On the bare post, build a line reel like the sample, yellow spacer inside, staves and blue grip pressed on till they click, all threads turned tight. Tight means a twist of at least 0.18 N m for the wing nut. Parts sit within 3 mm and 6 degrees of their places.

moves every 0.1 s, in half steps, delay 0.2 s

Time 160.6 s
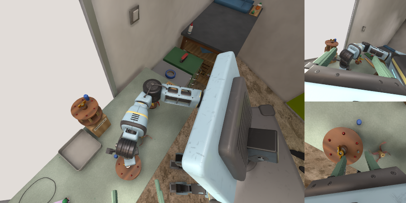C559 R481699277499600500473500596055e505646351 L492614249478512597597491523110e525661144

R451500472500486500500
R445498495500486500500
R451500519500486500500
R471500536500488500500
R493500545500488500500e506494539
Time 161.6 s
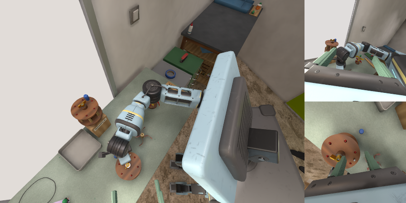C559 R473699281499600500451499587056e506645352 L492614248478512597597491523110e526661144

R511500453502486499500
R485500450501486497500
R463500456499486498500
R450500475498486501500
R448500498498486501500
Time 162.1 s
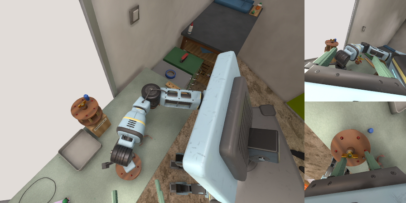C559 R476699272500600500440500580056e504646346 L492614249478512597597491523110e526661144

R460500523500486500500
R477500540500486500500
R500500547501488502500
R522502542501488502500e506496550
R539502526500486500500e506496541
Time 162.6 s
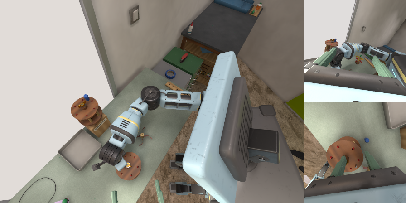C559 R467699276500600500429500570056e504646345 L492614248478512597597491523110e526661144

R545502505500486500500
R535498476500486500500
R522502458502486499500
R524502457
R523500465
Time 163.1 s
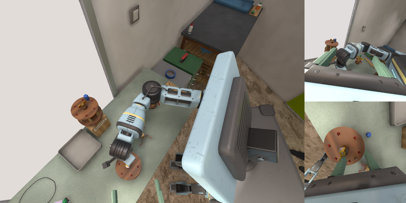C559 R475699277499600500421499562055e505646350 L492614249478512597597491523110e525661144

R510500475
R494502478
R491502486
hold
hold
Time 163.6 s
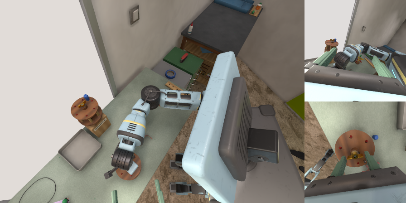C559 R478700269499600500420499560056e504646342 L492614249478512597597491523110e526661144

R500500500
hold
R498500501
R499500503500500500482
hold
R501500502
hold
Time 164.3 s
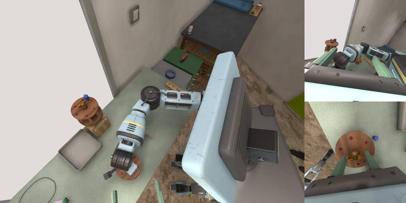C559 R478699269499600500420499560046e504646342 L492614248478512597597491523110e526661144

R501500502500506500500
R501500502500536500500
R501500502498570501490e501498502
R501500502498586501500
R501500502499588503500
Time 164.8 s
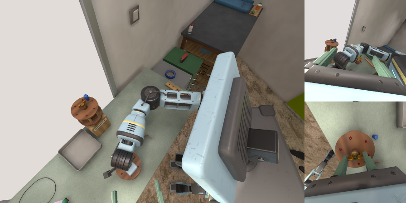C559 R478699269500600500432500573045e504646343 L492614248478512597597491523110e526661144

R501500502501590502500
R501500502500590500500e500500500
R501500502501590502500
R501500502499588503500
R501500502499588503500
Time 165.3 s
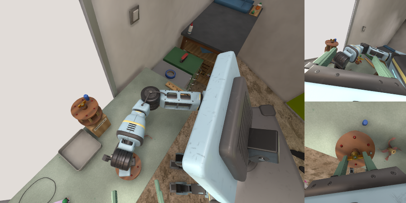C559 R478700269500600500500500600045e504647343 L492614248478512597597490523110e526661144

R500500500501584502500
R500500500500556500500
hold
hold
hold
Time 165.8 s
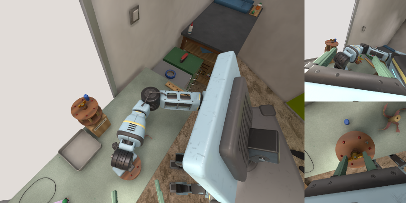C559 R478700269499600500565501576045e504648343 L492614248478512597597491523110e526661144

R501500502500502500512
hold
R500500500
hold
R499486498e497484499
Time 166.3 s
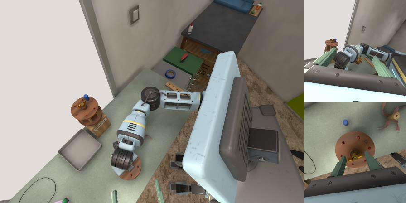C559 R478700269500600500566501575056e504649343 L492614249478512597597491523110e526661144

R500464500
R498448501499494503500
R493446503495486507500
R490456507491478509500
R488466508488470512500
